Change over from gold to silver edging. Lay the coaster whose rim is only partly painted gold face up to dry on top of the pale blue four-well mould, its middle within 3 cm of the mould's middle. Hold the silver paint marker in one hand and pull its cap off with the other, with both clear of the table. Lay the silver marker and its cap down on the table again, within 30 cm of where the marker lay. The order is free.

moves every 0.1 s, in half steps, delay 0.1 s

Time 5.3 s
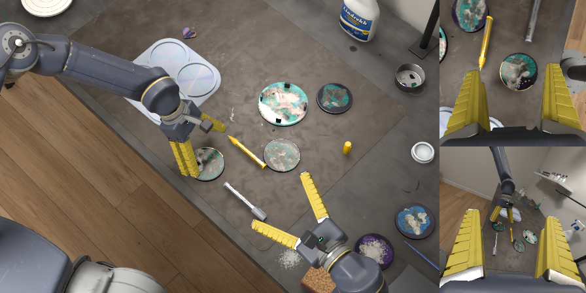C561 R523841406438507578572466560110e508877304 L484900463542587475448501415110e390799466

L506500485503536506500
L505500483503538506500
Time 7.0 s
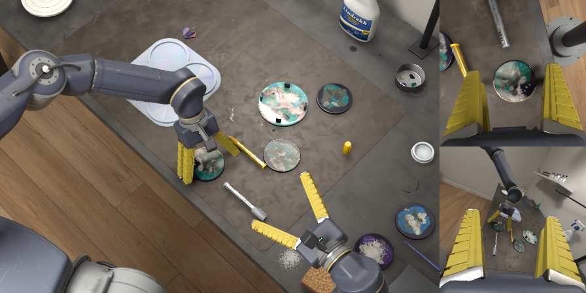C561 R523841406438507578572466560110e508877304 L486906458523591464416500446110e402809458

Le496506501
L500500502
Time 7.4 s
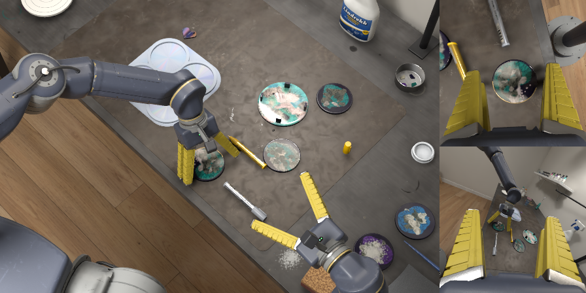C561 R523841406438507578572466560110e508877304 L486907458523591464416500446110e401811457

L500500500
hold
hold
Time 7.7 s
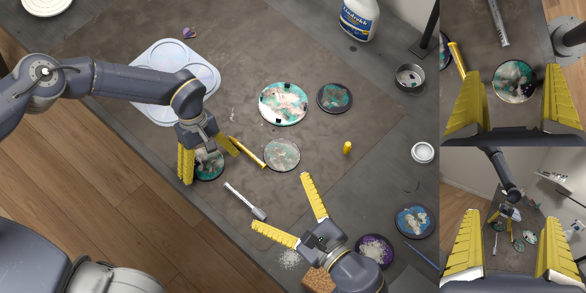C561 R523841406438507578572466560110e508877304 L486907458523591464416500446110e401811457

hold
hold
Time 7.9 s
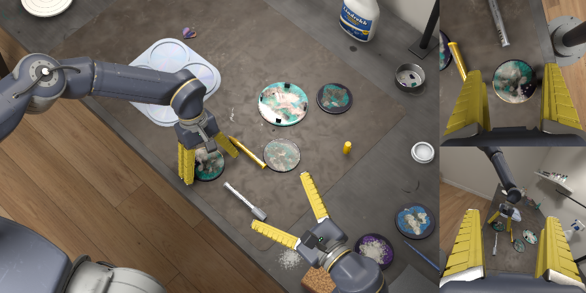C561 R523841406438507578572466560110e508877304 L486907458523591464416500446102e401811457

hold
hold
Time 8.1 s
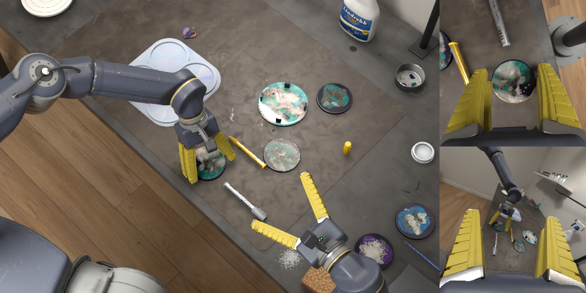C561 R523841406438507578572466560110e508877304 L486907458523591464416500446088e401811457

hold
hold
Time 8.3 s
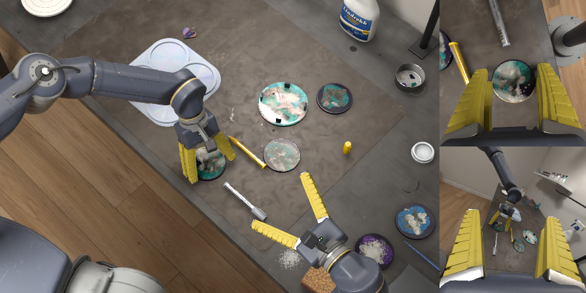C561 R523841406438507578572466560110e508877304 L486907458523591464416500446088e401811457

L497474507500496500500
L493446515500490500500
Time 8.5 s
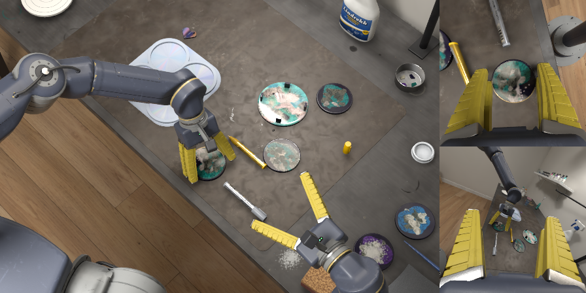C561 R523841406438507578572466560110e508877304 L486905459523591465417500444088e400809458

L486442537500480500500
L479458556498468500500
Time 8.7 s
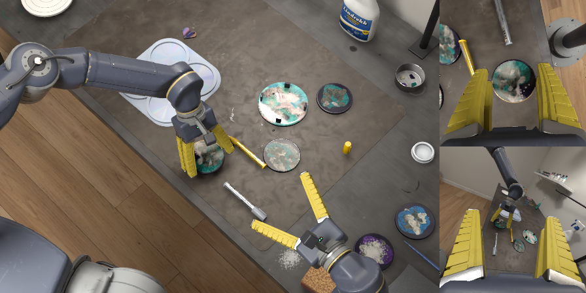C561 R523841406438507578572466560110e508877304 L485900461525591466419500441088e399806460

L475472567498464500500
L474484571500462500500
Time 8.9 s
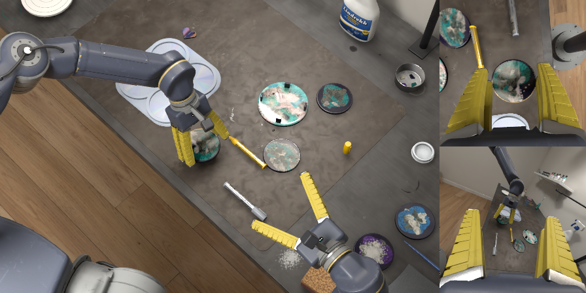C561 R523841406438507578572466560110e508877304 L483896468529591469428500431088e394802464

L474492571500462500500
L472496572500462500500
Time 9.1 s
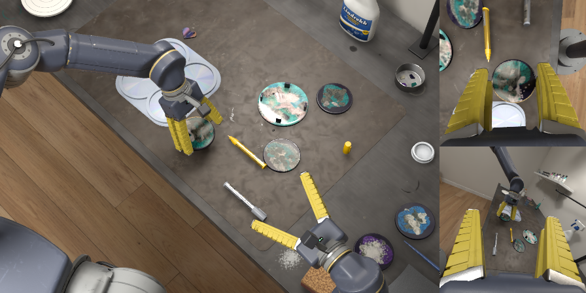C561 R523841406438507578572466560110e508877304 L479894478534591475442499419088e388800467

L472498574502462500500
L474498573502462500500
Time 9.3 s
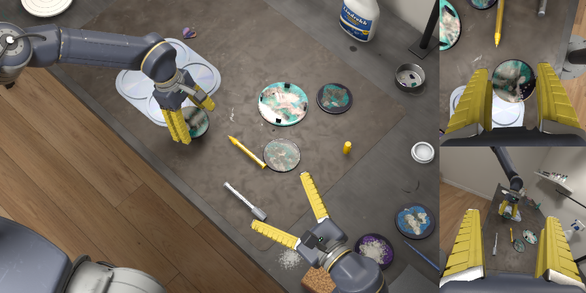C561 R523841406438507578572466560110e508877304 L476894486537591480454500411088e384799469

L474496573500462500500
L472496574500462500500
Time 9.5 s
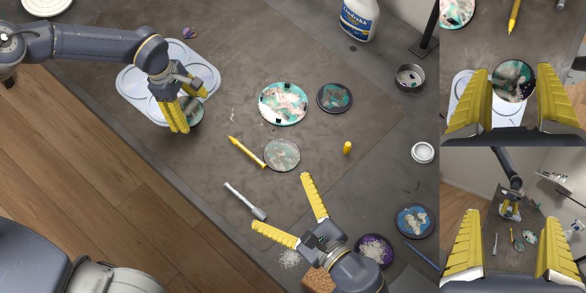C561 R523841406438507578572466560110e508877304 L473894494540591486468499405088e381799470

L472496574502462500500
L472496572502464500500
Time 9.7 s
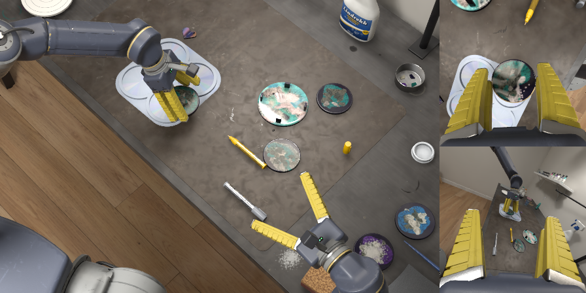C561 R523841406438507578572466560110e508877304 L470894502541591492482499402088e379799471

L472498574502462500500
L472502574500462500500
